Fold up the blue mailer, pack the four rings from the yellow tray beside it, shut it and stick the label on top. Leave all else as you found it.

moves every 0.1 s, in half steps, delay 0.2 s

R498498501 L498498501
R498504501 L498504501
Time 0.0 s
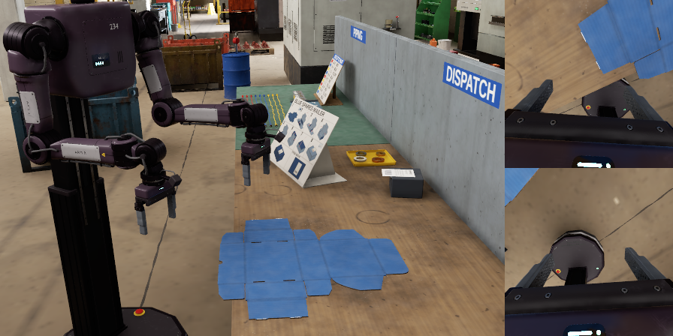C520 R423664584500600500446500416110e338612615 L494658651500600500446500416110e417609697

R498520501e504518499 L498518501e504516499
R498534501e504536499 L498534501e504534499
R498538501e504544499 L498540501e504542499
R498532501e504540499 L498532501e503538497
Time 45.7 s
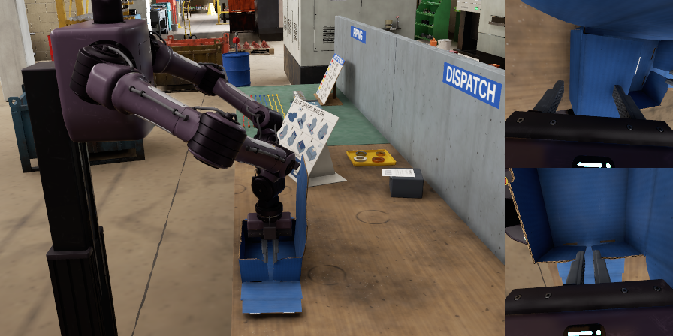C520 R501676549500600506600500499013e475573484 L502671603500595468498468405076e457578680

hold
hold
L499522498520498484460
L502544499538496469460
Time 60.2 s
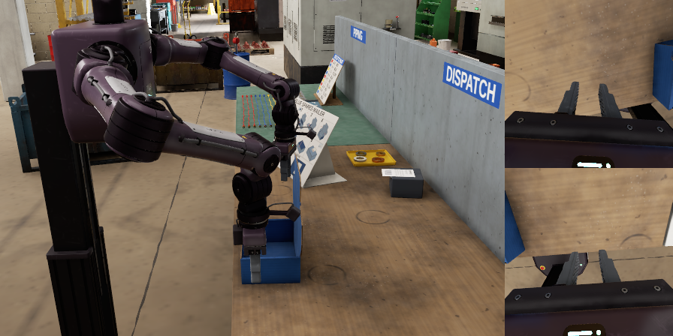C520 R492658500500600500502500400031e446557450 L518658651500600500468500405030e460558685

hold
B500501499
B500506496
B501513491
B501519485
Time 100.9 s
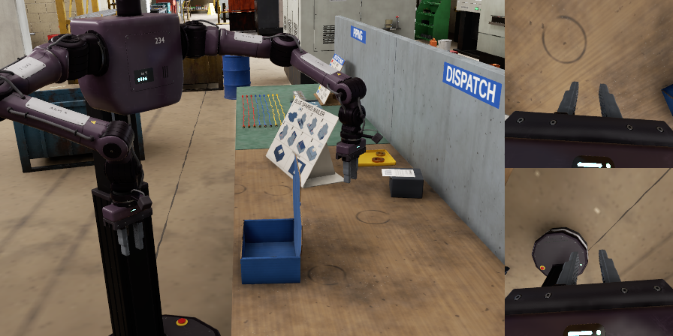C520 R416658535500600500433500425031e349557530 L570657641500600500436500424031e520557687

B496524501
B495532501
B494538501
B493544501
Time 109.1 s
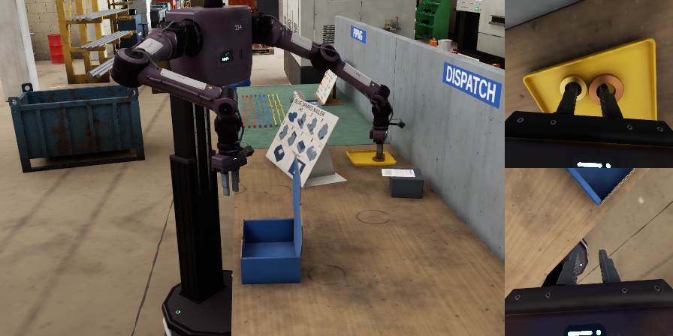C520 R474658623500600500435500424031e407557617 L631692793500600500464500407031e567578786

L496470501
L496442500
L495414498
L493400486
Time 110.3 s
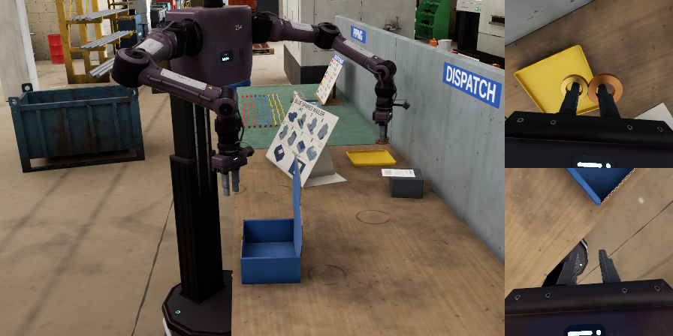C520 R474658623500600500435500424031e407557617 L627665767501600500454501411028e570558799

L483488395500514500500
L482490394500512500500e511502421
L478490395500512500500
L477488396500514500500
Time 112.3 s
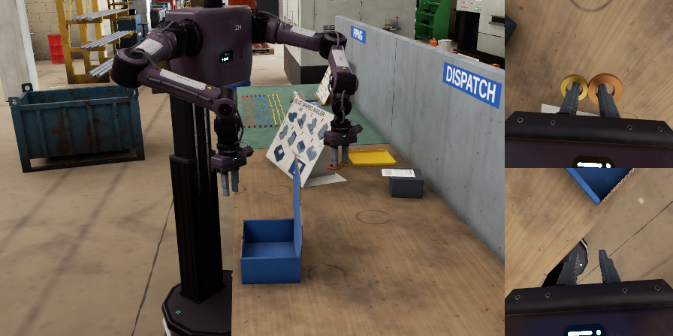C520 R474658623500600500435500424031e407557617 L566660684501600500410501456028e570563752

L433498527501512502500
L458498518500508500500
L480498509500504500500
L493498505
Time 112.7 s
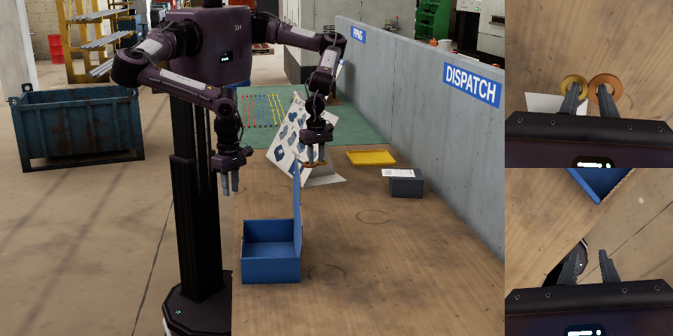C520 R474658623500600500435500424031e407557617 L547660691501600500405501467028e571564755

hold
hold
hold
hold
B500498501
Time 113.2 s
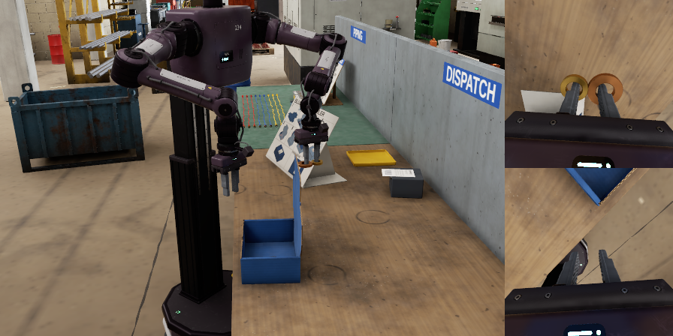C520 R474658623500600500435500424031e407557617 L544660692501600500405501469028e570565755

B500497501
B500496502
B499494503
B499493504
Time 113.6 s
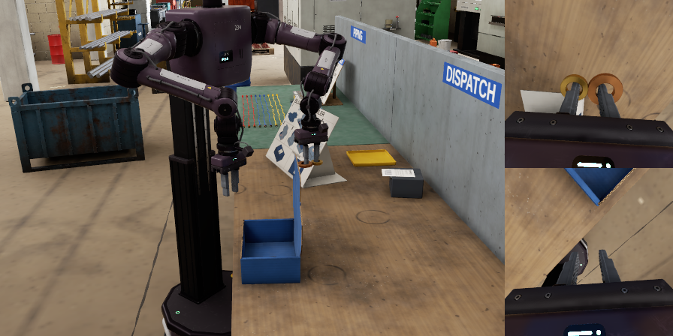C520 R473658622500600500435500424031e407557616 L544660691501600500405501469028e570565755

B500492504
B500491504
B499490505
B499490506
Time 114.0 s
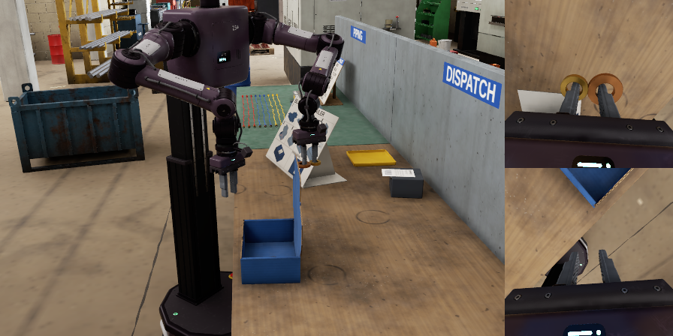C520 R472658621500600500436500423031e406557613 L542660690501600500405501468028e568565754

B499490505
B499490505
B500491505
B500491505
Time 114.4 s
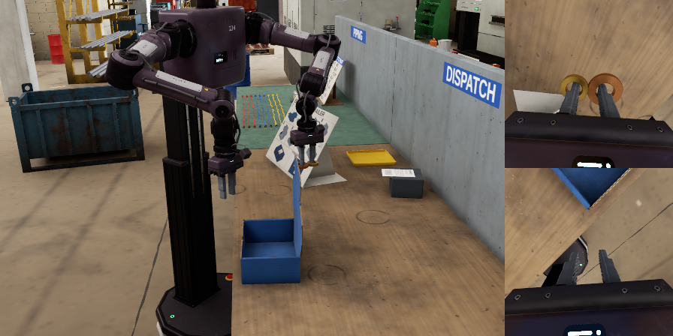C520 R471658618500600500437500422031e405557610 L540660688501600500406501466028e564565753

B499491505
B499492504
B500494503
B500495503
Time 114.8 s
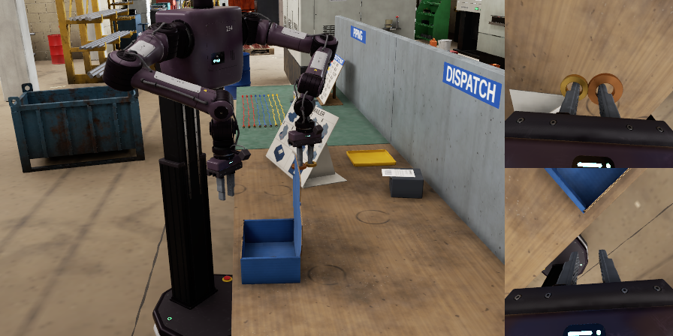C520 R471658615500600500439500421031e404557606 L538660687501600500406501465028e561565751

B500496503
B500497501
hold
B500499500
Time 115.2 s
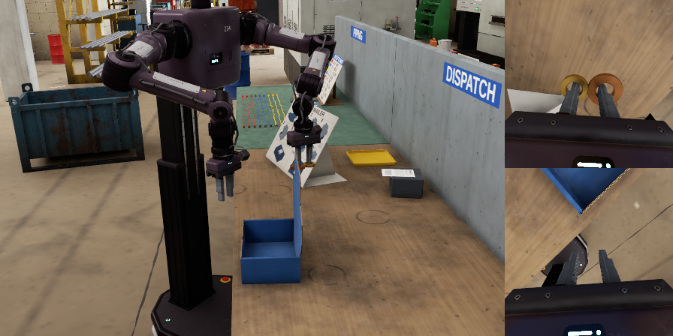C520 R470658614500600500439500420031e404557604 L537660686501600500407501464028e560565751

B500498501
B499497502
B499495503
B500494504
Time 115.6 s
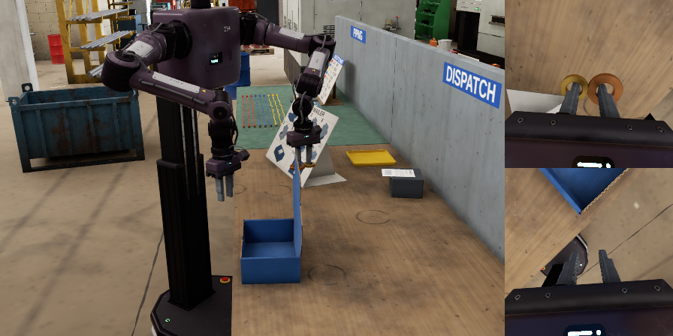C520 R470658613500600500439500420031e403557603 L536660686501600500407501464028e559565750

B500493504
B499492504
B499491505
B500490505
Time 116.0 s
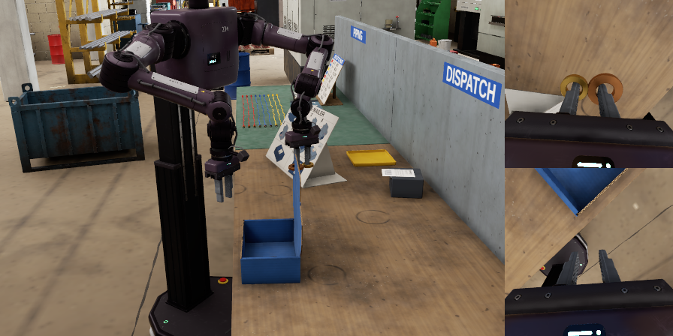C520 R469658611500600500440500420031e403557601 L535660685501600500407501463028e557565750

B500490505
B499490505
B499490505
B499490505
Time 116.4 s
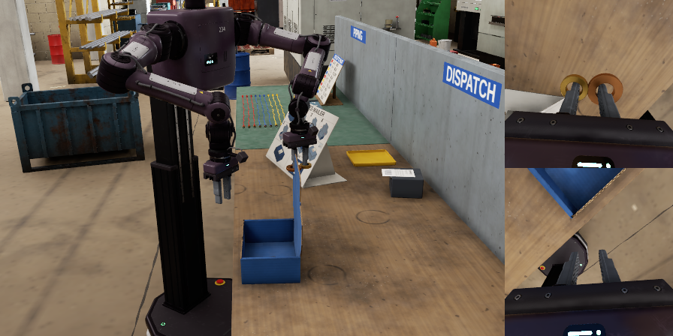C520 R468658609500600500442500419031e402557597 L533660683501600500408501461028e554565748

B499491505
B500492504
B500493504
B500495503
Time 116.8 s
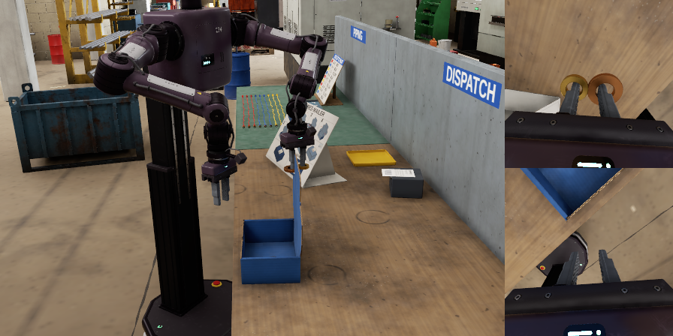C520 R467658606500600500443500418031e401557593 L531660681501600500408501460028e551565747

B499496502
B500497501
hold
hold
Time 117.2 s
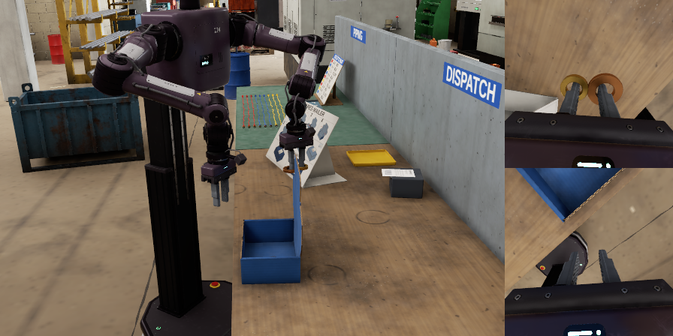C520 R467658604500600500444500417031e401557591 L530660680501600500409501459028e549565746

B499499501
B499497502
B500495503
B500494503
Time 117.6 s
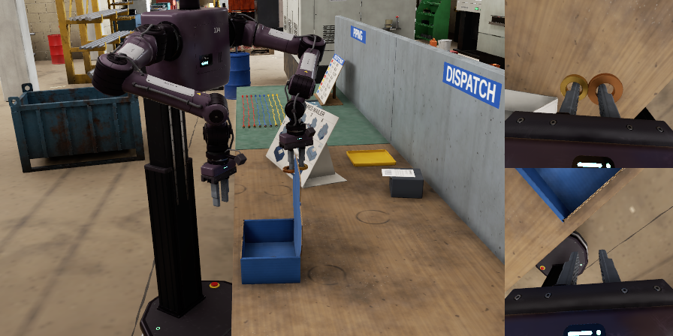C520 R467658604500600500444500417031e401557590 L529660680501600500409501459028e548565746

B499492504
B499491504
B500491505
B500491505
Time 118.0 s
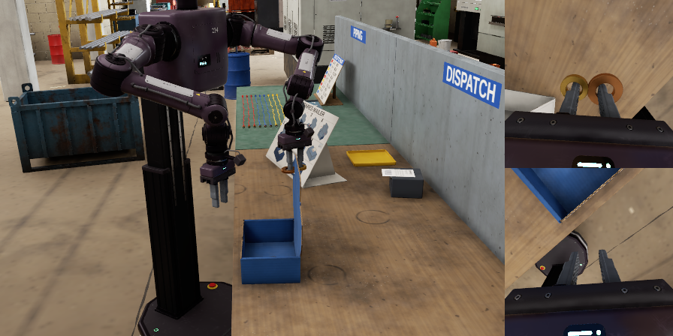C520 R466658602500600500445500417031e401557588 L528660679501600500409501458028e547565745

B499490505
B499490505
B499490505
B500490505
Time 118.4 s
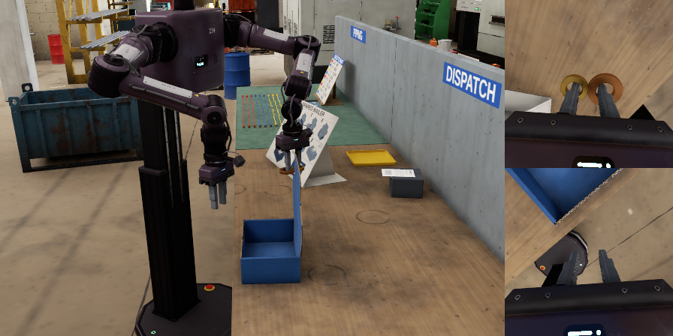C520 R465658599500600500446500416031e400557583 L526660676501600500410501456028e543565743

B500491505
B499492505
B499493504
B500494503
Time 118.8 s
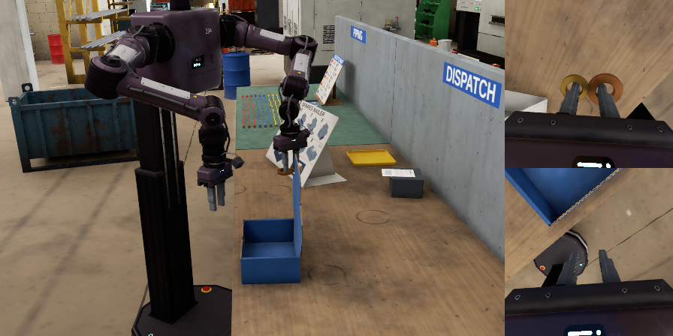C520 R465658596500600500447500415031e400557580 L524660675501600500411501455028e540565741

B500495503
B500496502
hold
B500499500
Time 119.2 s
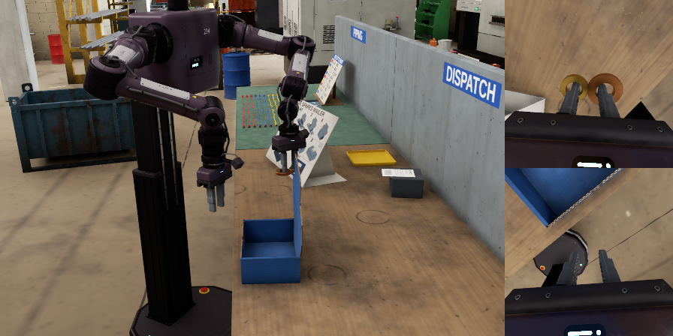C520 R464658595500600500448500414031e400557578 L523660674501600500411501454028e539565741

B499499501
B499498502
B500496502
B500494503
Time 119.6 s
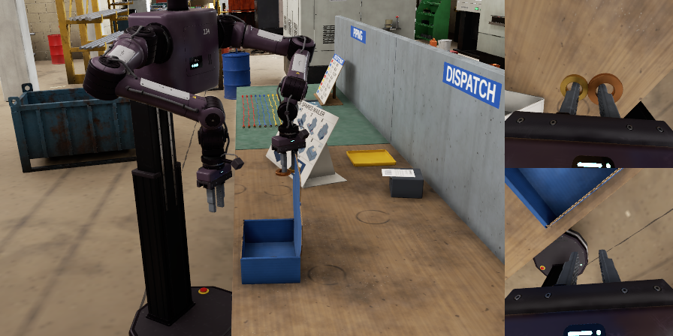C520 R464658595500600500448500414031e399557577 L523660674501600500411501454028e538565740

B500493503
B499493504
B499492504
B499491505
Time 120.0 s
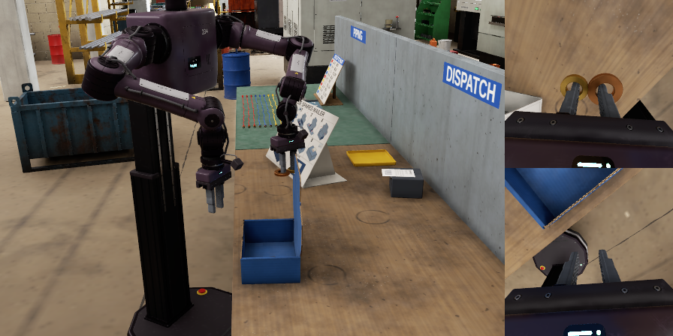C520 R464658592500600500449500414031e399557575 L521660672501600500412501453028e536565739

B500490505
B500490505
B499490505
B499490506
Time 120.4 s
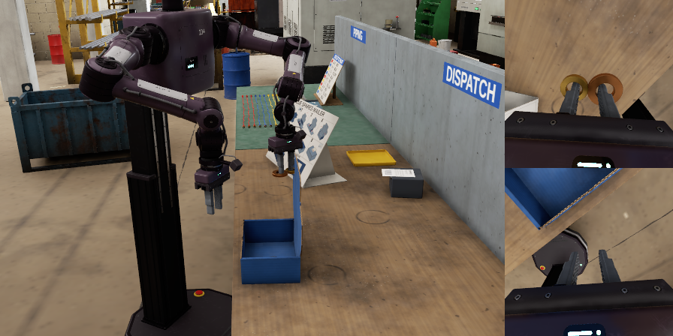C520 R463658590500600500451500413031e399557571 L519660670501600500412501452028e533565737

B500490505
B500491504
B499493504
B499494504
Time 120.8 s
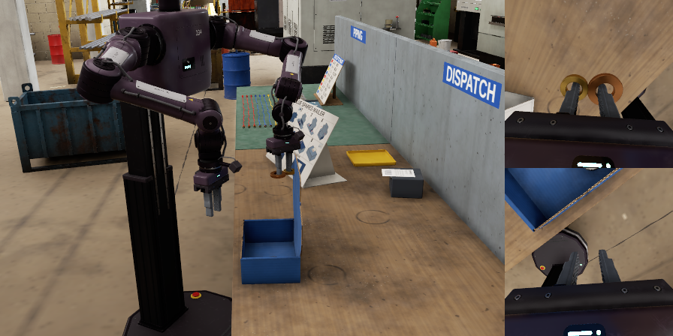C520 R462658587500600500452500412031e398557567 L517660668501600500413501450028e531565735

B500495503
B500496502
hold
hold
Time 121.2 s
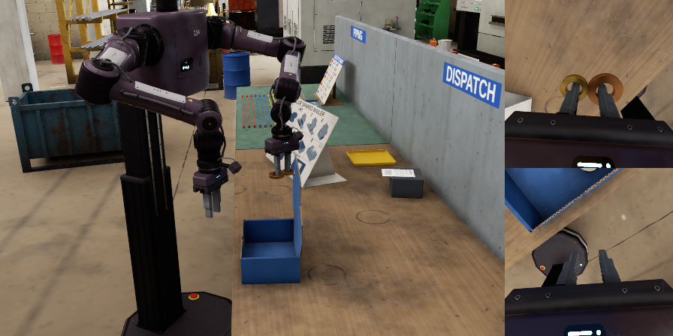C520 R462658585500600500453500412031e398557565 L517660667501600500414501450028e529565735

B500499501
B500497502
B500496502
B499495502
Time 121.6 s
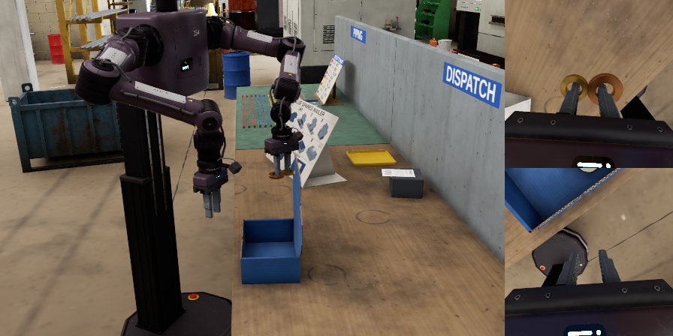C520 R462658585500600500453500412031e398557564 L517660667501600500414501449028e529565735

B499493503
B500492504
B500492505
B499491505
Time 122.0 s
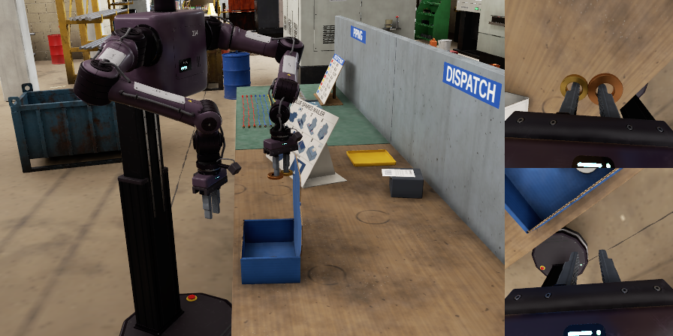C520 R462658583500600500454500411031e398557562 L515660666501600500414501448028e527565733

B499490505
B499490505
B499490505
B499490505
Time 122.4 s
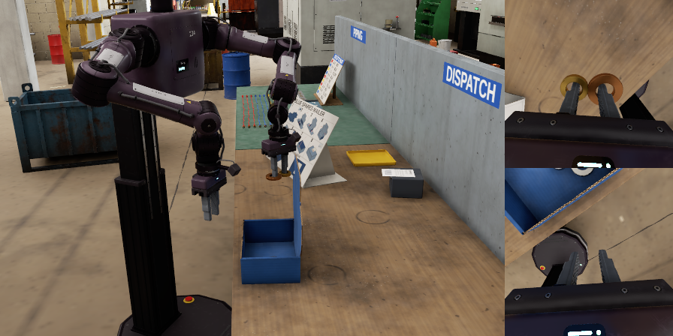C520 R461658580500600500455500411031e398557559 L514660664501600500415501447028e524565732

B500491505
B500491505
B500492504
B499494503
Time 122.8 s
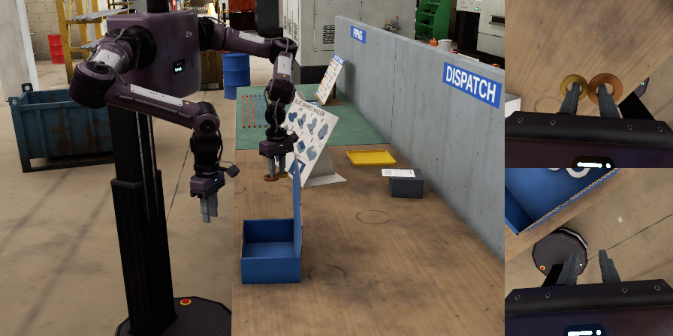C520 R461658577500600500457500410031e398557554 L512660661501600500416501446028e521565729

B499495503
B500496502
B500497501
hold
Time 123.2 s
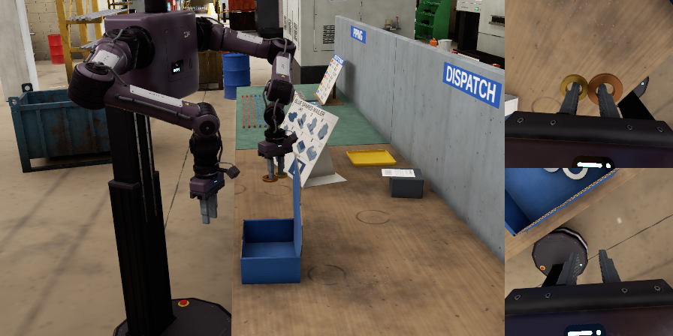C520 R461658576500600500457500409031e398557552 L511660660501600500416501445028e519565729

B500499501
B500498501
B500497502
B500495503
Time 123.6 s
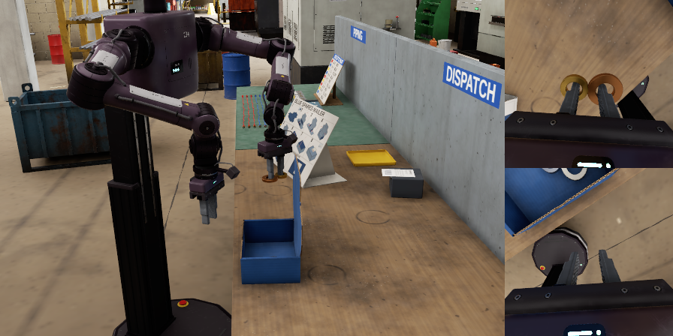C520 R461658575500600500458500409031e398557551 L510660660501600500417501445028e519565728

B499494504
B499493504
B499491504
B500490505
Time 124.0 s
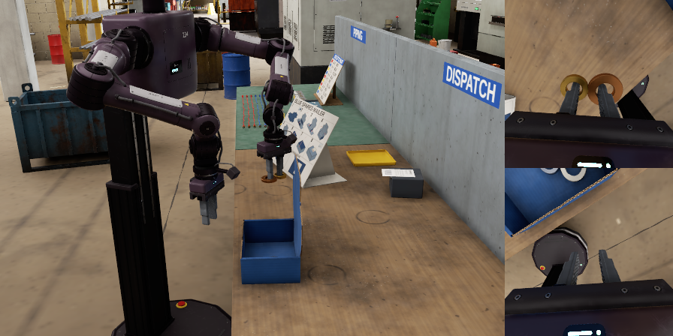C520 R461658574500600500459500409031e398557550 L510660659501600500417501444028e518565727

B500490505
B499491505
B499490505
B499490505
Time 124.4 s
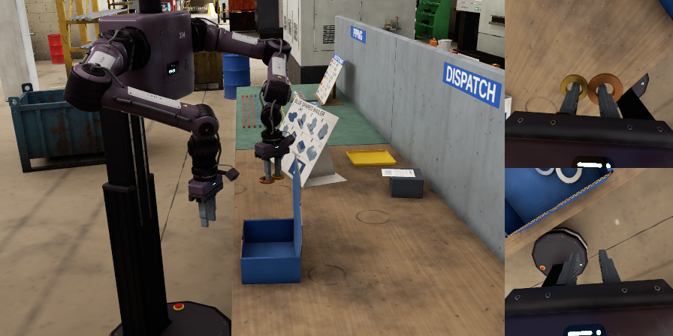C520 R460658571500600500460500408031e398557546 L508660657501600500418501443028e515565725

B500491505
B500491505
B499492504
B499493504
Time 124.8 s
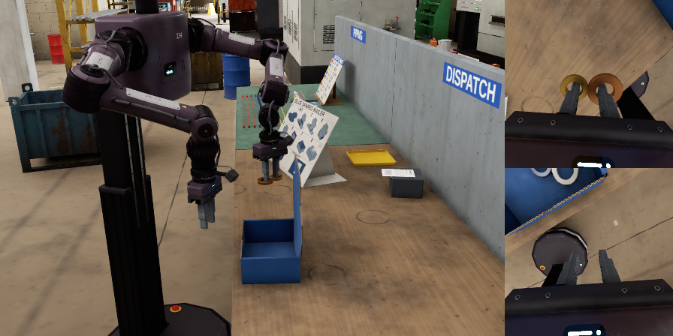C520 R460658568500600500461500408031e398557542 L506660655501600500419501442028e512565723

R497498503 B500494503
B500495503
B500497502
hold
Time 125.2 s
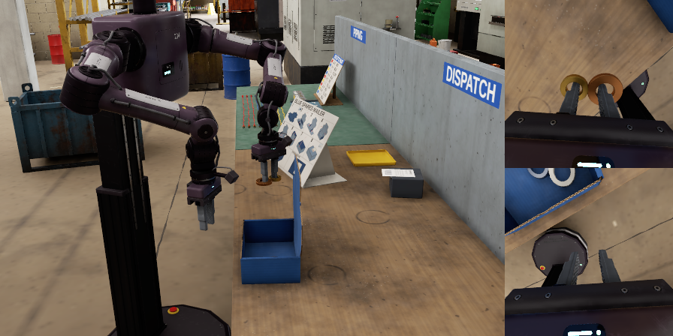C520 R459658566500600500462500407031e398557539 L505660653501600500419501441028e510565722

hold
B500498501
B499497501
B499496502
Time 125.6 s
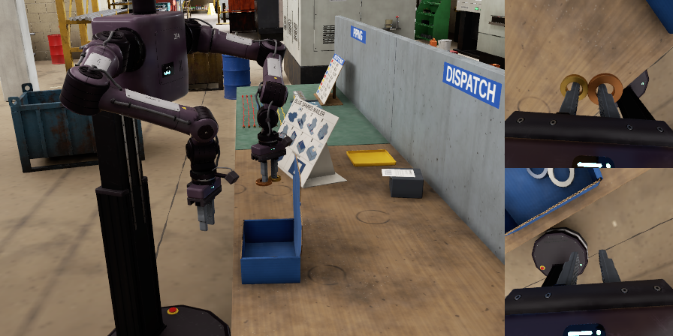C520 R460658565500600500463500407031e398557538 L505660653501600500420501441028e510565721

B500495503
B500493504
B499492504
B499491504
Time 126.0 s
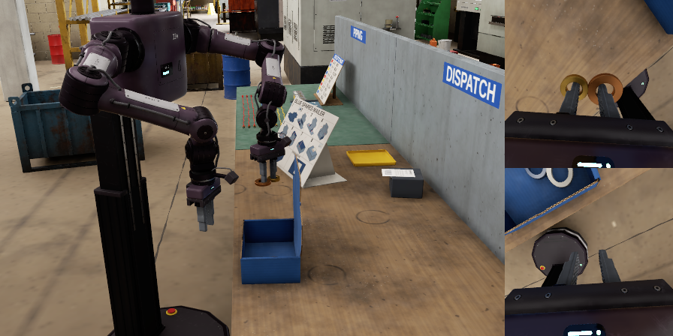C520 R459658564500600500463500407031e398557537 L504660652501600500420501440028e509565720

B500490505
B500490505
B499490505
B499490505
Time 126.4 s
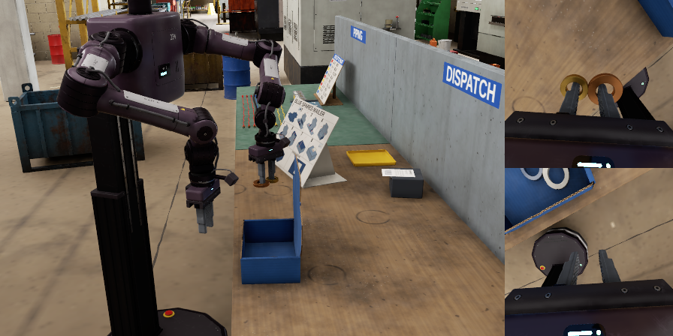C520 R459658561500600500465500406031e399557532 L502660649501600500421501439028e506565718

B499490506
B499491505
B500492505
B500492504
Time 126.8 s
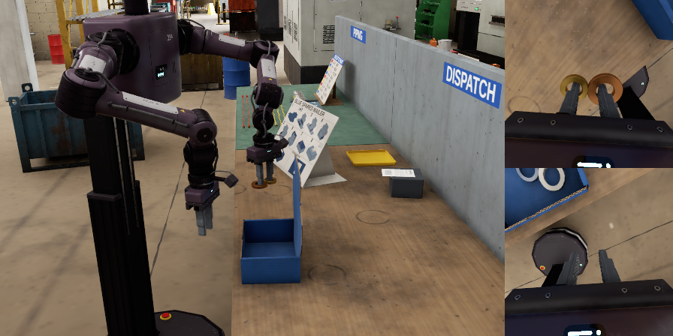C520 R459658558500600500466500406031e399557528 L501660647501600500422501437028e503565716

B499493504
B499495503
B500496502
B500497501
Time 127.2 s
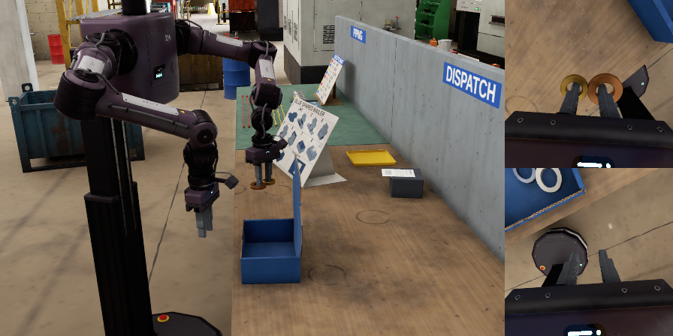C520 R459658556500600500467500405031e399557526 L500660646501600500423501436028e501565714

hold
hold
B500498501
B500496502
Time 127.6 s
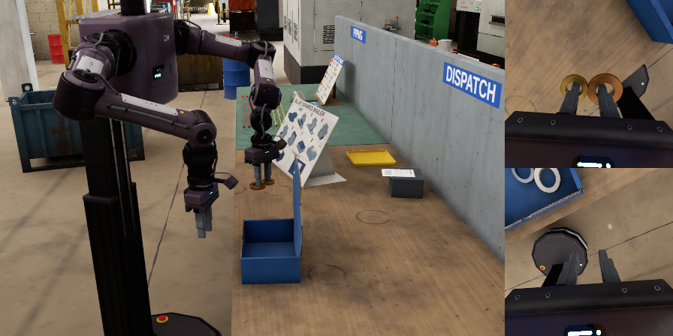C520 R459658555500600500468500405031e399557525 L499660645501600500423501436028e501565714

B500495503
B500494503
B499493503
B499492504
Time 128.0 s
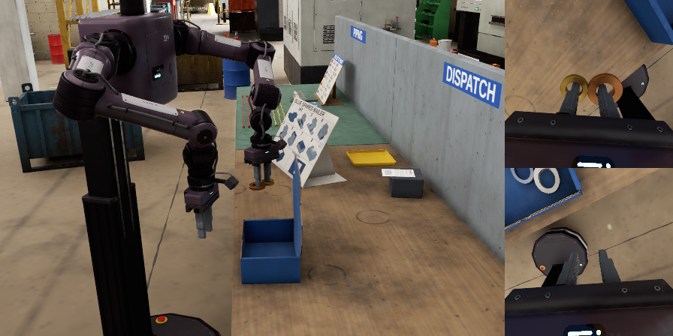C520 R459658554500600500468500405031e400557524 L499660644501600500423501436028e500565713

B499491505
B500491505
B500490505
B499490505
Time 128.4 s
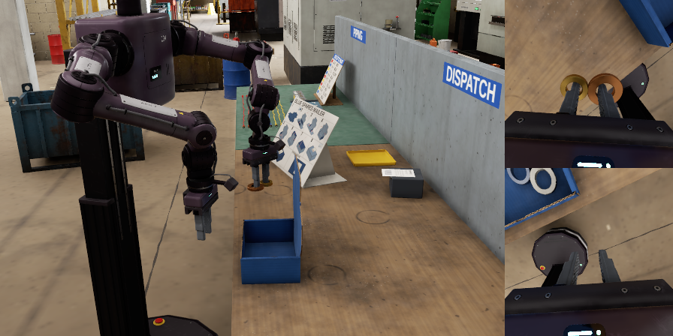C520 R459658551500600500470500405031e400557519 L497660642501600500424501435028e497565710

B499490506
B499491505
B500491505
B500491504
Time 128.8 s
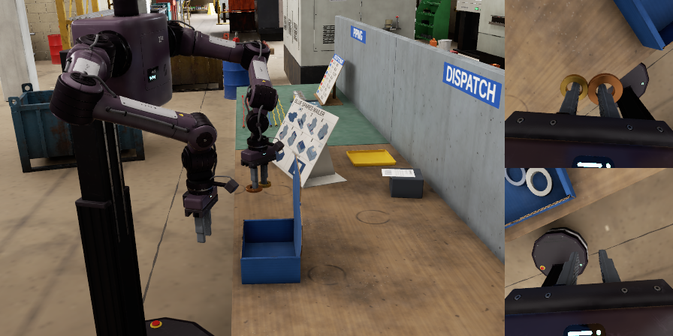C520 R459658549500600500471500404031e400557516 L496660640501600500425501433028e495565709

B499492504
B499494504
B500495503
B500496502
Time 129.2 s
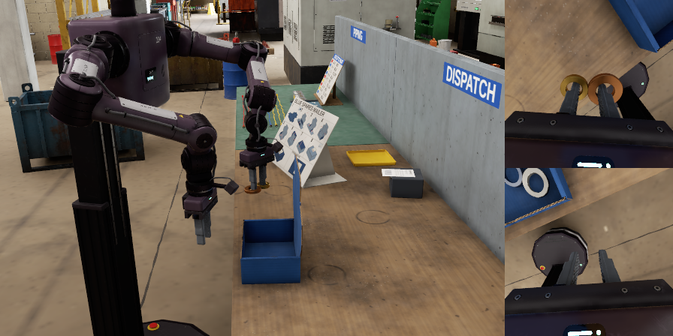C520 R459658546500600500472500404031e401557513 L495660638501600501426501433028e493565706

hold
hold
B500499500
hold
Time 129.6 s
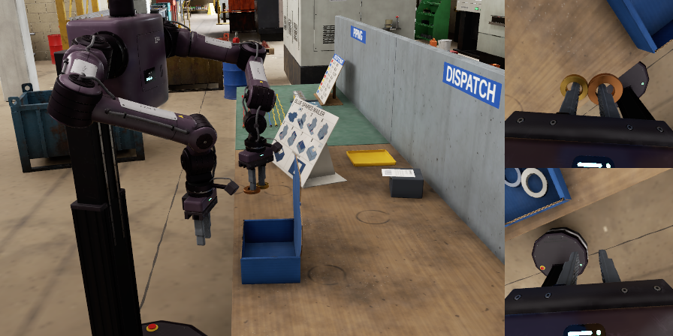C520 R459658545500600500473500404031e401557512 L495660637501600500427501432028e492565706

B500498501
B500496502
B500495503
B499495503
